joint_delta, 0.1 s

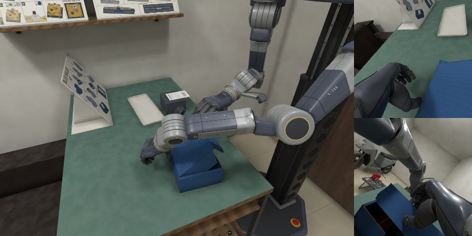R joints -38 -8 -3 114 -34 -40 34, 448 16 967, 55 18 -82, 78 26 58, 48, tips 15 15 124, 21 78 126, 4 78 125, -13 79 121, -28 80 110. L joints -6 53 -25 34 48 -63 -27, 608 -27 852, -26 -12 -96, -71 70 10, 48, tips 15 -16 124, 21 -78 125, 4 -78 125, -13 -79 121, -28 -81 109. Torso joints 644. Base. Camera 732 482 1387, -29 -77 -57, -93 37 -2

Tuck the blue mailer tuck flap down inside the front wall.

R507505508466509522499501t500500500i500500500l500500500 L500500500498500500500501t501501500i500500500m500500501r500500500l501500500 B500500500
